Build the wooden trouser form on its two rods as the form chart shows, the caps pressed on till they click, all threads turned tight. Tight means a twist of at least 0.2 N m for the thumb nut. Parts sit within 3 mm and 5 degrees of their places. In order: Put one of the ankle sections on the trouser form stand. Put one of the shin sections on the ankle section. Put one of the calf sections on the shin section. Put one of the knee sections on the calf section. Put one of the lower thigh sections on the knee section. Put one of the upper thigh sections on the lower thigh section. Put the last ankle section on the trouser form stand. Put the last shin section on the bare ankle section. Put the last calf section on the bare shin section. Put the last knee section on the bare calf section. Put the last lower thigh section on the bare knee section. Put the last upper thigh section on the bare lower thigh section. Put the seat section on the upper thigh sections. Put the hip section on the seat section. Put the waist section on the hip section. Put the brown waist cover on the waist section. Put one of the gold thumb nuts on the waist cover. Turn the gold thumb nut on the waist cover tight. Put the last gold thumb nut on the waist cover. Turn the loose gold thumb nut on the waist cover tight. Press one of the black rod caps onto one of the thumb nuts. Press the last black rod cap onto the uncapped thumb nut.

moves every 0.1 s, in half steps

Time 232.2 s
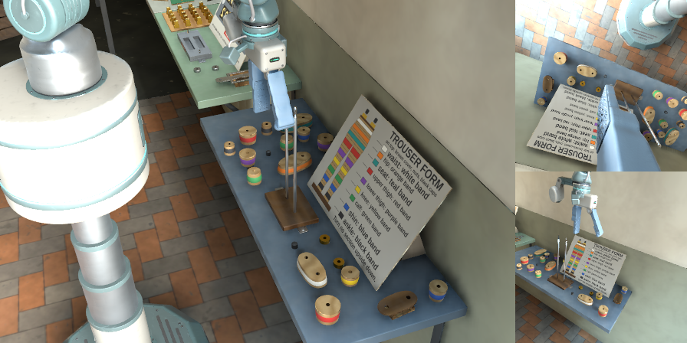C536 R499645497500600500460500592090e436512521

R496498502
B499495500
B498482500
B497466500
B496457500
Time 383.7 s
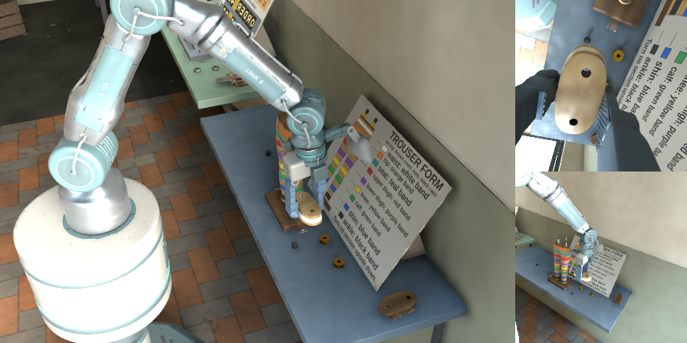C536 R526713510510599504592489537049e446593513

R467376543501504502500
R465378544
R463378545502504499500
R470380551
R484382562501504502500
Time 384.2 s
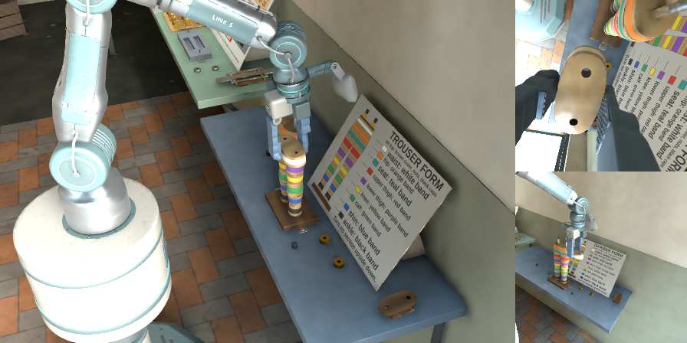C536 R518682522511599504593488534049e423584518

R505394576501506502500
R526412589501506502500
R528442597
R510478603
R493502597502500499500
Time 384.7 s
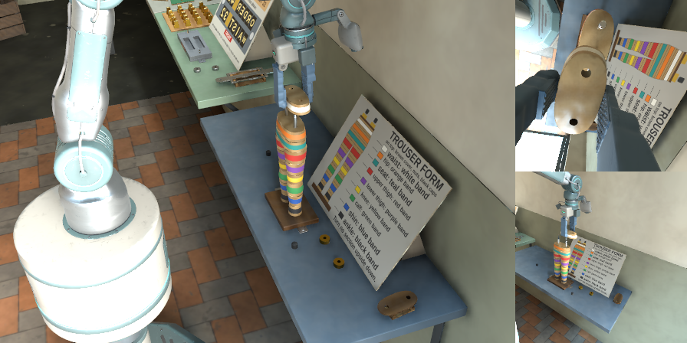C536 R523666546510599503594490531049e424584524

R485508583
R488506558
R494502527
hold
hold
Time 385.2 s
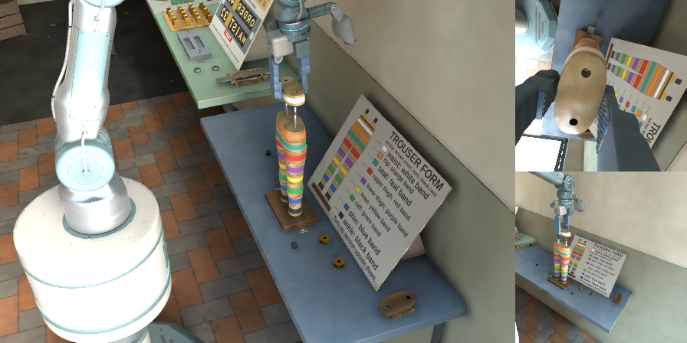C536 R521668556510599504594489531049e424584526

hold
hold
R497506499
R497516499
R497522499
R497526499
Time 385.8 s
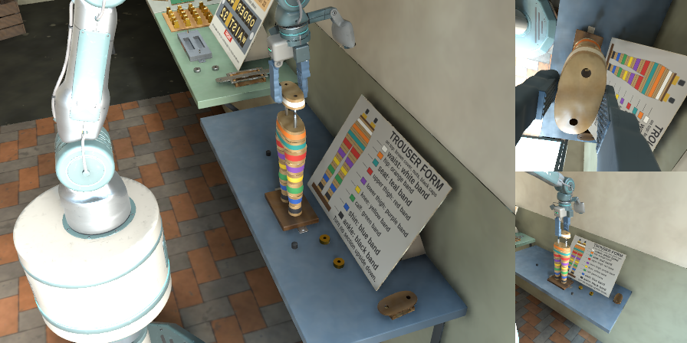C536 R521671556510599504594489531049e425584527

R497540499
R497556499
R498558501
R498546501
R497524499
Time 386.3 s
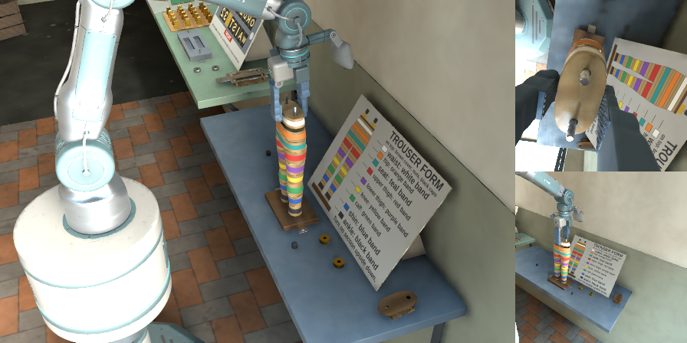C536 R521684556510599504594489531049e429586528

hold
hold
hold
R498498501500500500510
hold
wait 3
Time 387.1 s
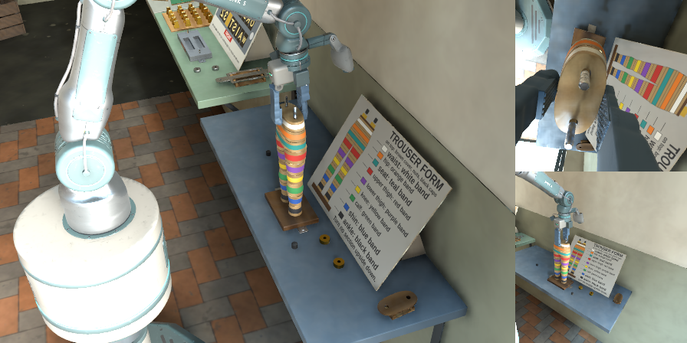C536 R521685556510599504594489531049e429586528

hold
R499484498
R500460500
R502432495500498500500
R507410486500492500500
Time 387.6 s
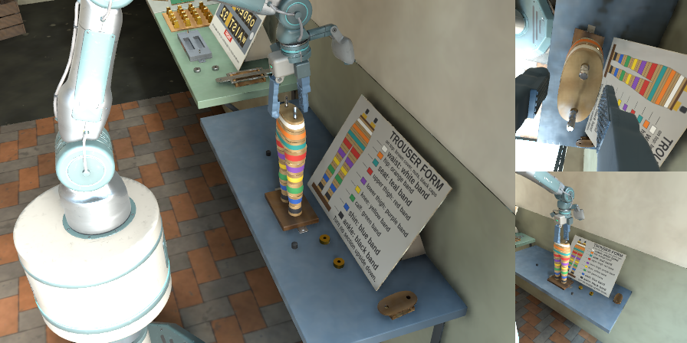C536 R521678555510599504594489532059e427585527

R521434462500478500500
R537496435500460500500
R548552415500450500500
R548574411500448500500
R544574413500450500500
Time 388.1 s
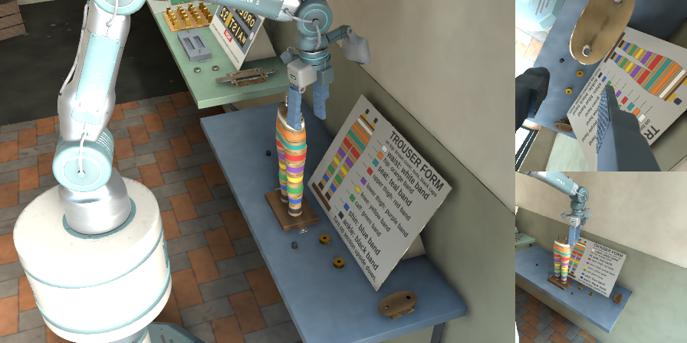C536 R531679539508599507578489562059e435587523

R545574414499450498500
R546574416499450498500
R546574416499450498500
R545572414499450498500
R545572414499450498500
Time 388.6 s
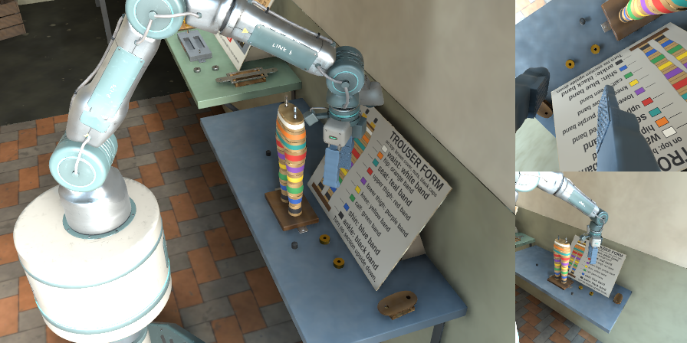C536 R544699516504599511542488590059e453597515

R544574417497450499500
R544574417497450499500
R546572416499450498497
R546572416499450498500
R544574417499450498500
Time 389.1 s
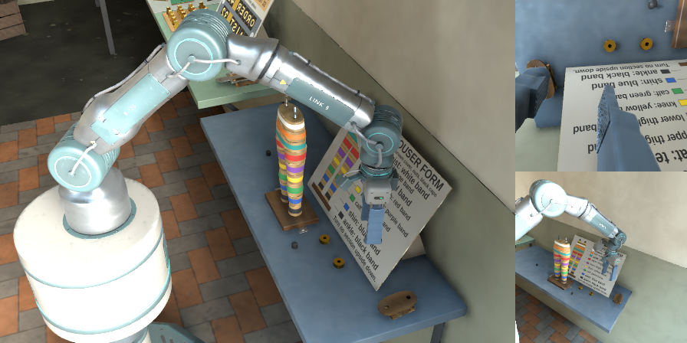C536 R556719493499599512497488599057e471614503

R544574417499450498500
R543574420499452498500
R537578431497458497500
R525574452497470497500
R512566477499484498500
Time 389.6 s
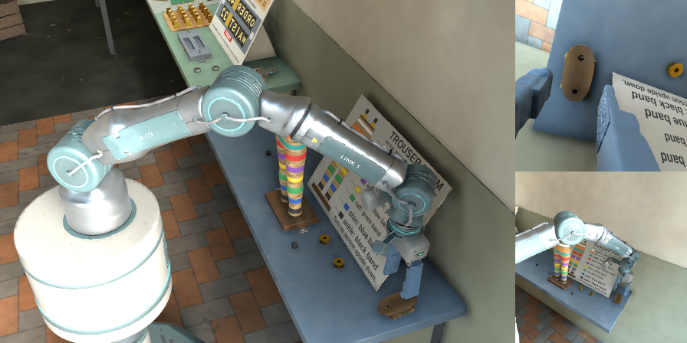C536 R566740474496599510459489591056e485637492

R503546497499494498500
R499520503
hold
R498496501
hold
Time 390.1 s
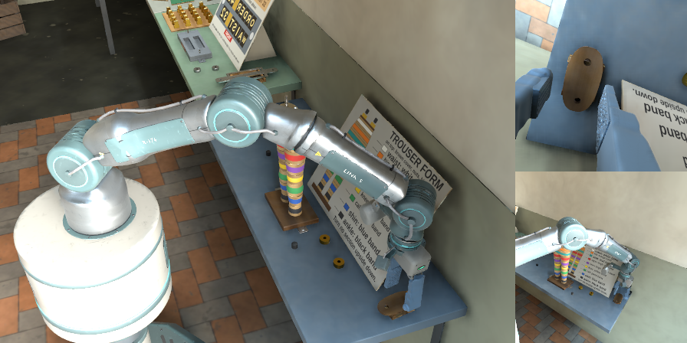C536 R567746474496599510457489589056e486640492

R496508502
R495524502
R495536502
R496536502
R496524502
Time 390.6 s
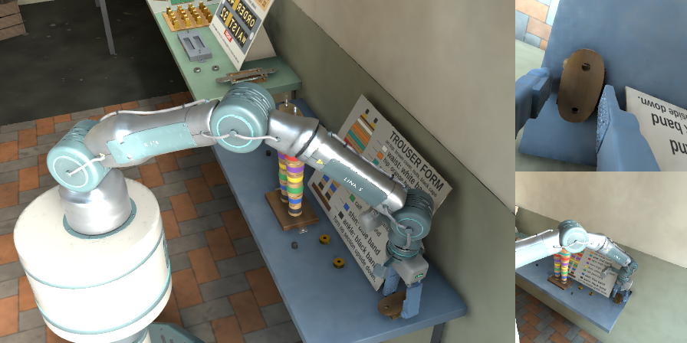C536 R567752474496599510457489589056e488644491

hold
R498498501
hold
hold
R498496501500500500485
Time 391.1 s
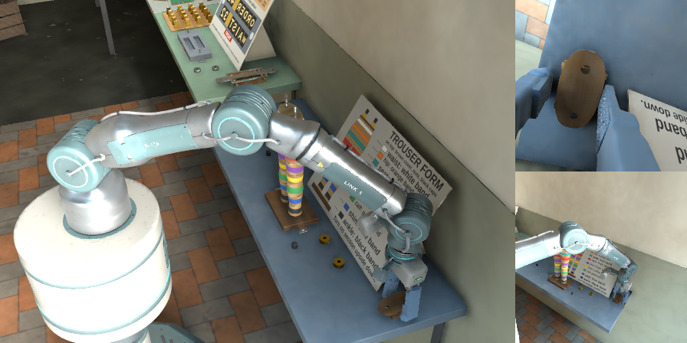C536 R566755474496599510457489589056e488644491

hold
hold
hold
hold
hold
R496482502
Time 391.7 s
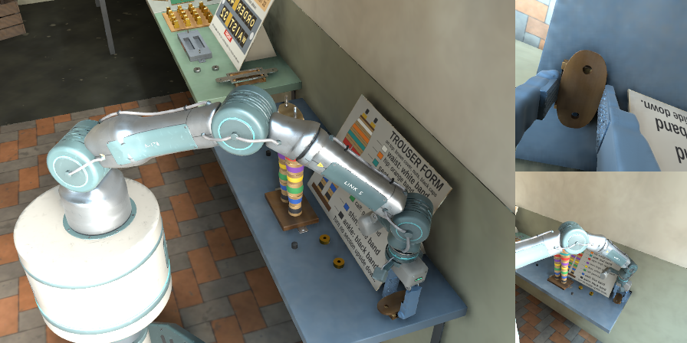C536 R567755474496599510457489589047e488645491

R496458502500500500490
R491430504500498500500
R481412511500492500500
R463402521500484500500
R441402535498474501500
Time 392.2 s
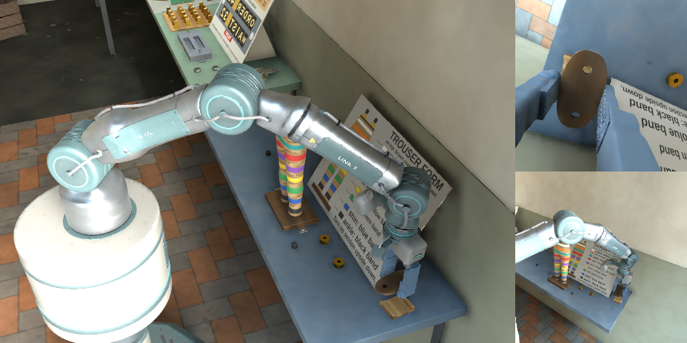C536 R563737476496599510451489587047e482631493

R426406546499466503500
R422408552501460502500
R426410555501458502500
R430410559501458502500
R435410566501456502500
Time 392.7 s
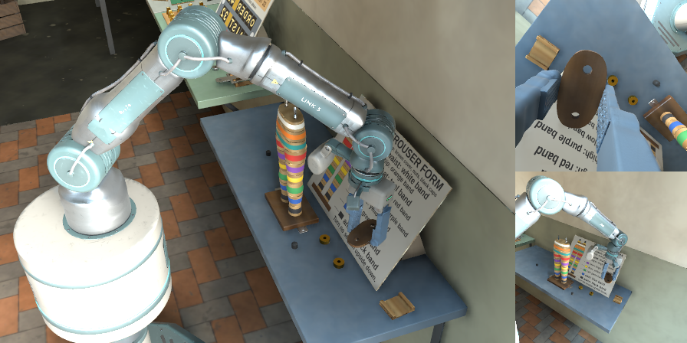C536 R545714489494600507424491565047e465607503

R441412574501452502500
R448414580499450503500
R454416584500448504500
R458416589502448504500
R459418590501448502500
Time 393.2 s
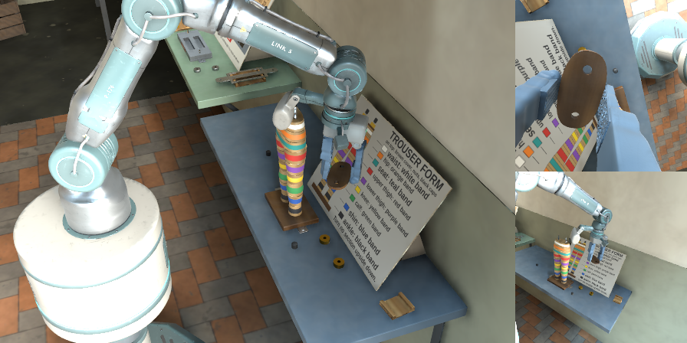C536 R533694508490599503405490530047e449594515

R457418591500446500500
R456420589501446502500
R455422590501448502500
R453428591501450502500
R449446588501462502500
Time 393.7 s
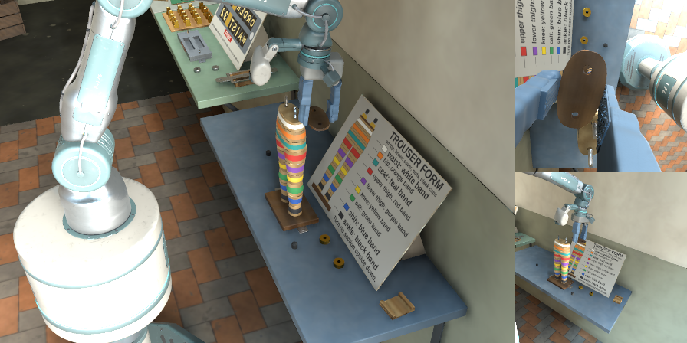C536 R521672534490599498403490478047e435587523

R445476583503480501500
R447500574503492501500
R455506561
R468506542
R484502518
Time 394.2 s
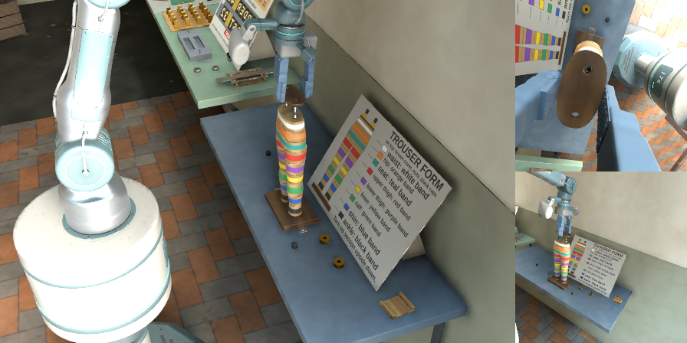C536 R509670552490599497406489468047e426585527

hold
hold
hold
R497504499
R499510498
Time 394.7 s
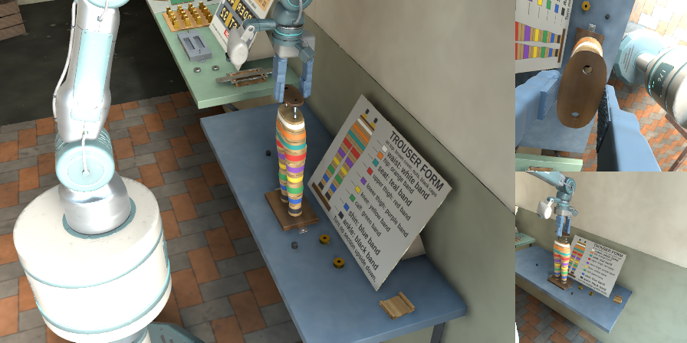C536 R509670552489599498406489468047e426585527

R499514498
R497514499
R497514499
R497514499
hold
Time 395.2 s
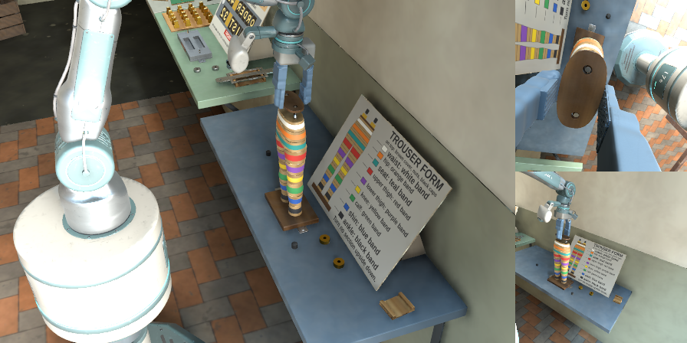C536 R509675552489599498406489468047e427585527

hold
hold
hold
R498512501
R498526501
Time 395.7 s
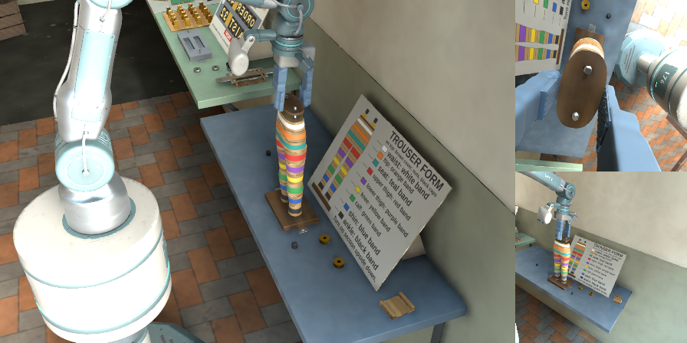C536 R509677552489599498406489469047e428585527

R498528501
R498520501
R497510499
hold
R498502501
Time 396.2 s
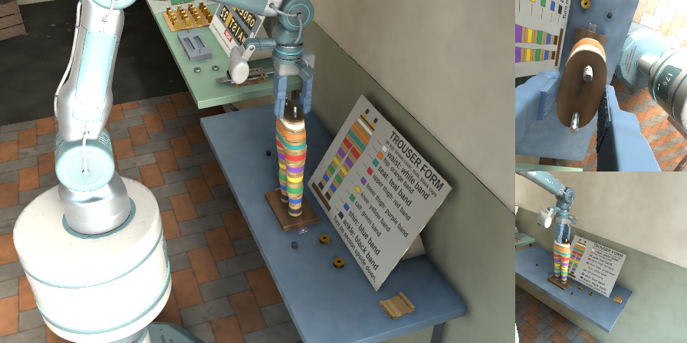C536 R509681552490599498406489469047e429586528

hold
R498500501500500500510
R498500501500500500508
hold
hold
R498494501
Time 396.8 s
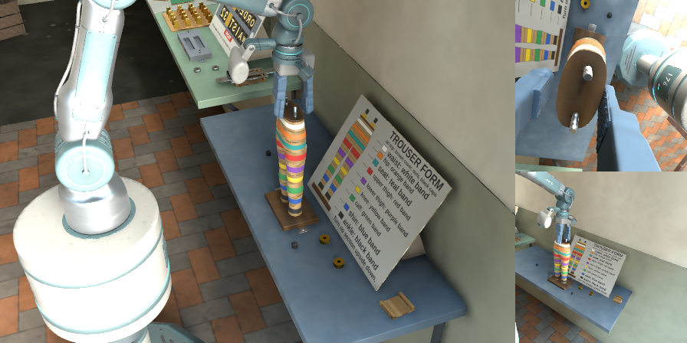C536 R509681552490599497406489469055e429586528

R497474499
R497446497
R499416487500496500497
R506408473500490500491
R523456444500480500500
